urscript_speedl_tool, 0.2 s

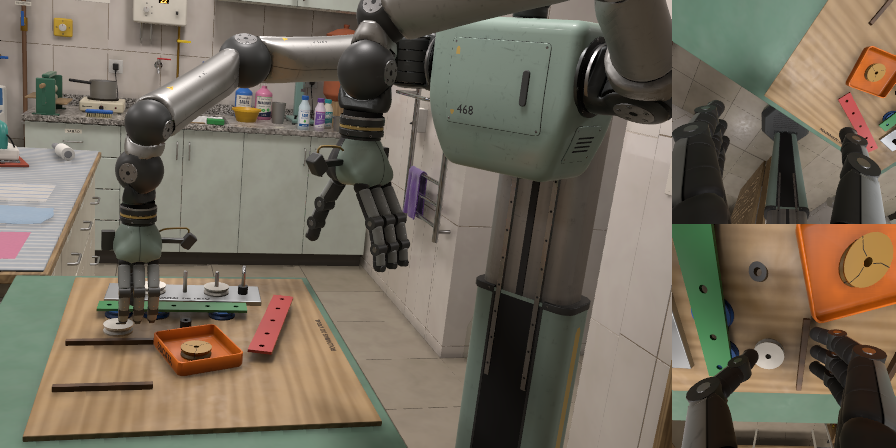R -301 460 1155, -1 100 0, 34 0 -94, 60, tips 0 -39 145, 23 37 146, 0 38 147, -23 38 146. L 44 264 956, 0 100 0, -71 0 71, 126, tips 0 76 145, 23 -74 147, 0 -74 147, -23 -74 147. Base. Camera 527, 2 24 97, 100 -9 0

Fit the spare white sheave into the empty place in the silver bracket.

speedl(in_tool([-0.084, -0.088, 0.040, 0.04, 0.03, 0.28]), a=5) # right
rq_move(133) # right
set_thumb([0.000, 0.000, 0.000]) # right
set_index([0.000, 0.000, 0.000]) # right
set_middle([0.000, 0.000, 0.000]) # right
set_ring([0.000, 0.000, 0.000]) # right
speedl(in_tool([0.000, 0.002, 0.000, 0.00, 0.00, 0.00]), a=5) # left
rq_move(0) # left
set_thumb([0.000, 0.000, 0.000]) # left
set_index([0.000, 0.000, 0.000]) # left
set_middle([0.000, 0.000, 0.000]) # left
set_ring([0.000, 0.000, 0.000]) # left
set_base([0.000, 0.000, 0.00])
